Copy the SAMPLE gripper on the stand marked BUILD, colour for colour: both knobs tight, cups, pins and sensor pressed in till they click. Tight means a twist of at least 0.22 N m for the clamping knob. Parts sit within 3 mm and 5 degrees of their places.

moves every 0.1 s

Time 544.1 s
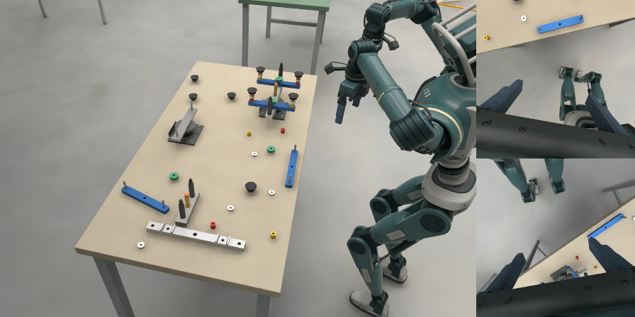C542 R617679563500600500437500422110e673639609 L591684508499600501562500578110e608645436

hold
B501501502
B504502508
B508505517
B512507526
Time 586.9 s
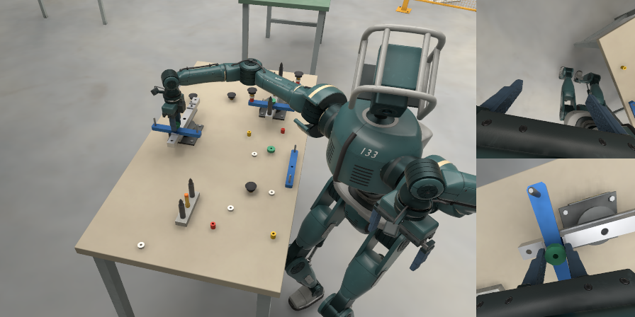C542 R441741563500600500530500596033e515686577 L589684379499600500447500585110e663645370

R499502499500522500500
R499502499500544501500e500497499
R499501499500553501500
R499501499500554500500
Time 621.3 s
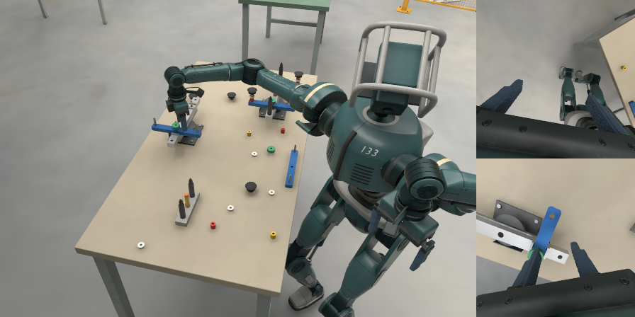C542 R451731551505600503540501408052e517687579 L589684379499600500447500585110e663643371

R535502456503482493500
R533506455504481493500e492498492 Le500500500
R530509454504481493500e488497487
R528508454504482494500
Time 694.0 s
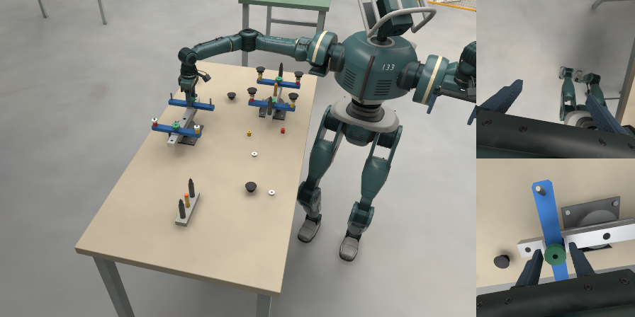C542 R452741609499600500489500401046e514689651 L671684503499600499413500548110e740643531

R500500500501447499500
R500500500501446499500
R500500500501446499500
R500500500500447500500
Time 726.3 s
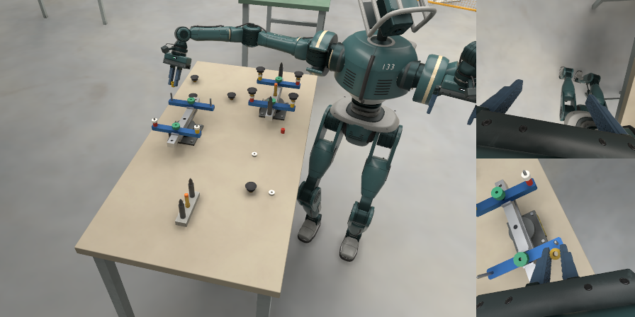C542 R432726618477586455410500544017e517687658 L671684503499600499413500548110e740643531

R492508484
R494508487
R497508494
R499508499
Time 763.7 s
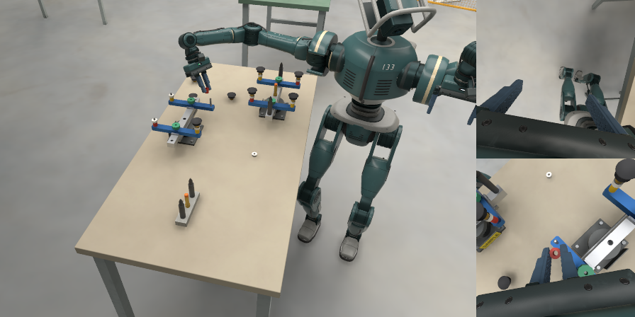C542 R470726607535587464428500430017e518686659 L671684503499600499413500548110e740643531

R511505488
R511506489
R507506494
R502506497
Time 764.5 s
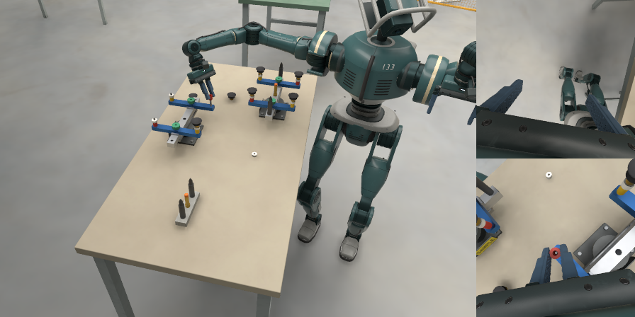C542 R474732603535587464428500430017e519686661 L671684503499600499413500548110e740643531

R500518500
R500520500
R500519500
R500512500
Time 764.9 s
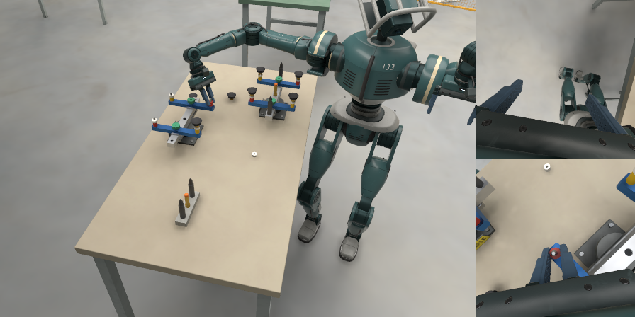C542 R474740603535587464428500430017e519686660 L671684503499600499413500548110e740643531

hold
hold
hold
R500501500500500500529
hold
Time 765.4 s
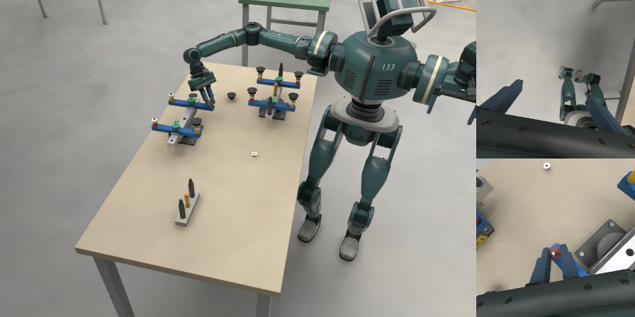C542 R474740603535587464428500430022e519686660 L671684503499600499413500548110e740643531

hold
hold
hold
hold
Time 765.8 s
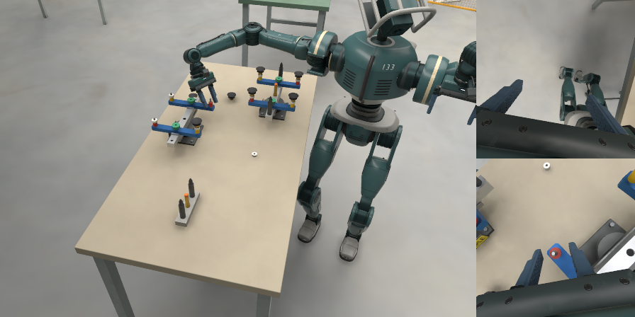C542 R474740603535587464428500430046e519686660 L671684503499600499413500548110e740643531

R502495497
R507486491
R516485482
R524493472
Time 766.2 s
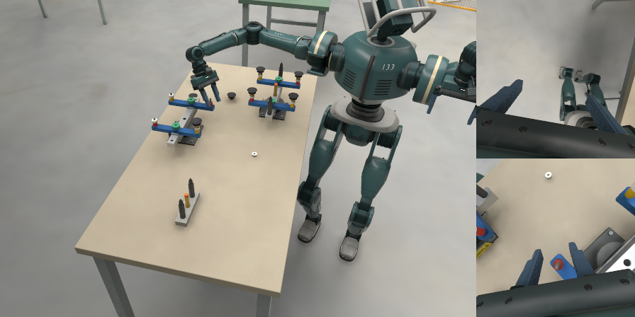C542 R479736598535587464428500430046e520686661 L671684503499600499413500548110e740643531

R529502466499500500500
R532507463
R533511462
R533515462
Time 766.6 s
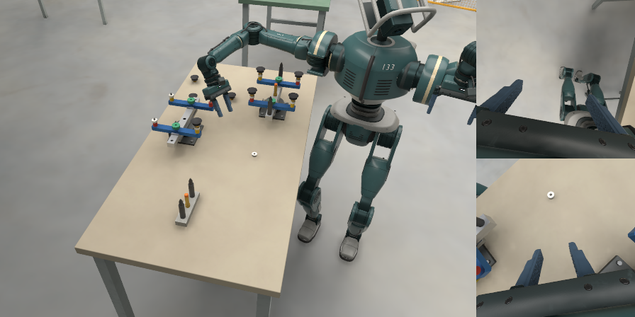C542 R492739582534587464428500430046e519686661 L671684503499600499413500548110e740643531

R532518463
R532520464
R531520464
R531520464
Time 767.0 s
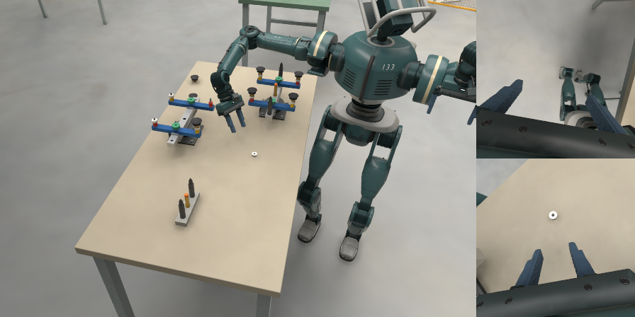C542 R504747568535587464428500430046e516688655 L671684503499600499413500548110e740643531

R531520465
R532520465
R528518468
R522515474
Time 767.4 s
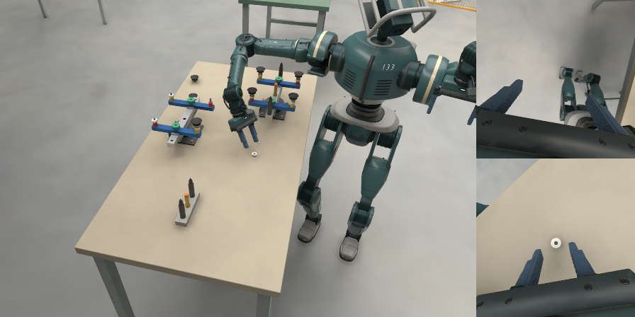C542 R518756552534587464428500430046e512692645 L671684503499600499413500548110e740643531

R515510483
hold
R501500499
hold
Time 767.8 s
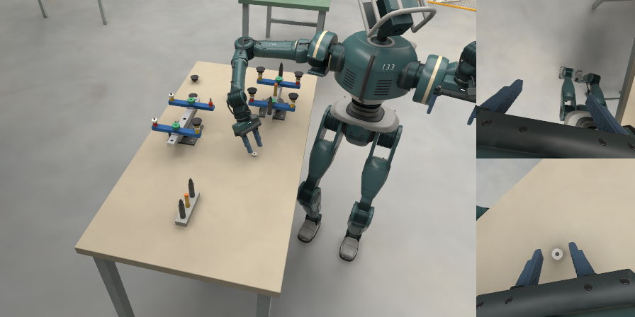C542 R521758549534587464428500431046e511694641 L671684503499600499413500548110e740643531

hold
R499505501
R499511502
R499515502e499499498
R500515501
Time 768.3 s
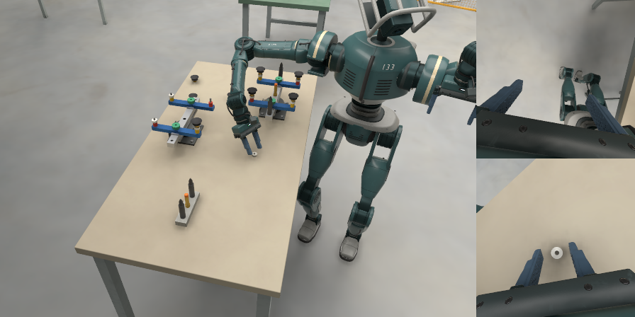C542 R520762550535587464428500431046e511694641 L671684503499600499413500548110e740643531

R500512500
R500510500
hold
hold
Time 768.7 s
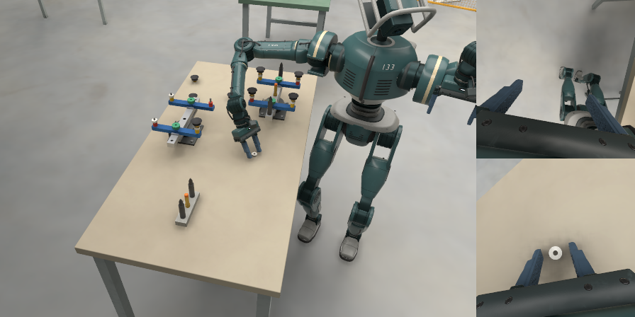C542 R520766550535587464428500431046e510695640 L671684503499600499413500548110e740643531

hold
R500500500500500500460
R500500500500500500460
R500500500500500500460
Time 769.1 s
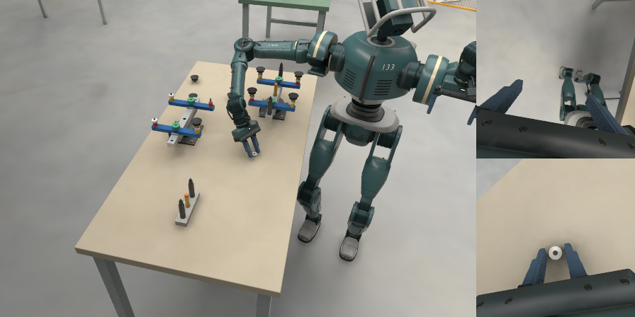C542 R520766550534587464428500431032e510695640 L671684503499600499413500548110e740643531

hold
hold
hold
R498493503
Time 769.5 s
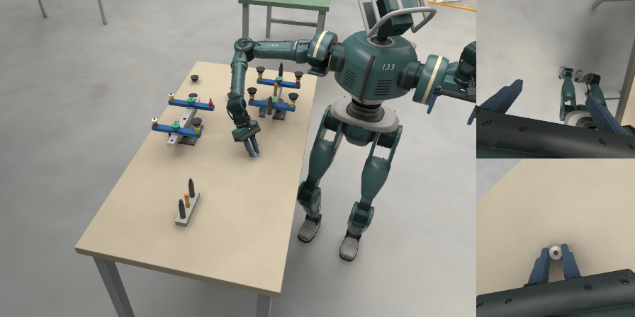C542 R520766550535587464428500430020e510695640 L671684503499600499413500548110e740643531

R494481507
R487473515
R478472525
R473473531
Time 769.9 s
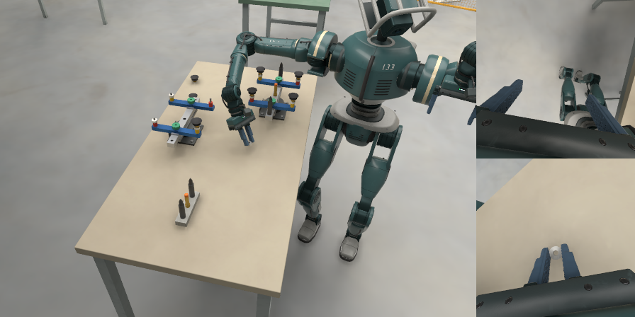C542 R515756556534587464428499431020e512691647 L671684503499600499413500548110e740643531

R470474533
R470474534
R471475534
R470475534
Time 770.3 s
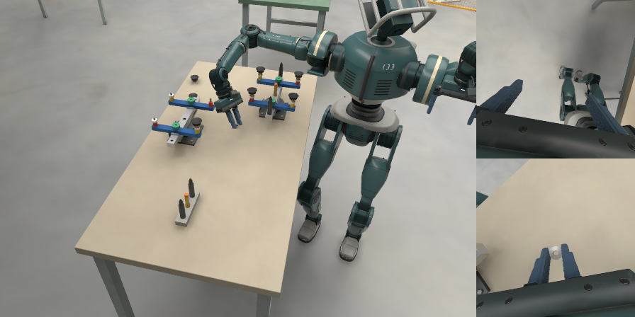C542 R501744572534587464428499431020e517687656 L671684503499600499413500548110e740643531

R470475534
R470474533
R471474533
R470475534
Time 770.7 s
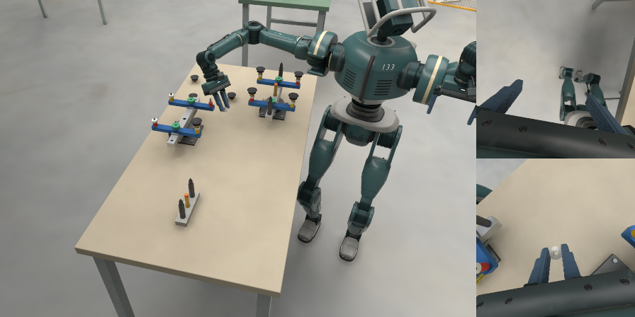C542 R488732587535586463428499430020e520685661 L671684503499600499413500548110e740643531

R470476534501500500500
R469480535
R468489536
R470498534
